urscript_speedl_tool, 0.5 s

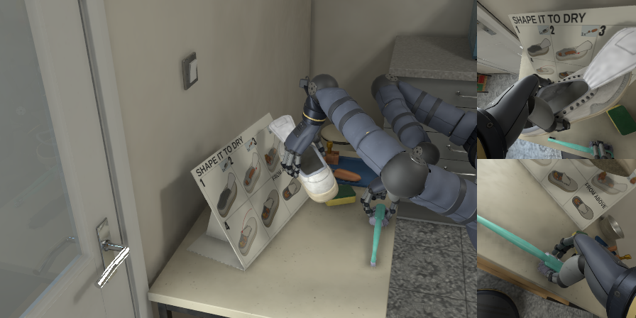R 380 872 1277, 0 100 0, -95 0 30, 38, tips 15 20 124, 23 73 126, 6 73 125, -10 40 62, -21 39 55. L 158 668 1233, 34 91 22, 90 -39 21, 79, tips 15 -1 124, 21 -97 127, 4 -93 125, -12 -93 121, -28 -95 107. Camera 905, -2 47 88, 100 4 0

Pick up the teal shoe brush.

speedl(in_tool([0.000, 0.001, -0.027, 0.00, 0.00, 0.00]), a=5) # right
rq_move(194) # right
set_thumb([0.000, 0.000, 0.000]) # right
set_index([0.000, 0.000, 0.000]) # right
set_middle([0.000, 0.000, 0.000]) # right
set_ring([0.000, 0.001, -0.009]) # right
set_little([-0.001, 0.000, -0.004]) # right
speedl(in_tool([0.000, 0.000, 0.000, 0.00, 0.00, 0.00]), a=5) # left
rq_move(87) # left
set_thumb([0.000, 0.000, 0.000]) # left
set_index([0.000, 0.000, 0.000]) # left
set_middle([0.000, 0.000, 0.000]) # left
set_ring([0.000, 0.000, 0.000]) # left
set_little([-0.001, 0.002, 0.001]) # left
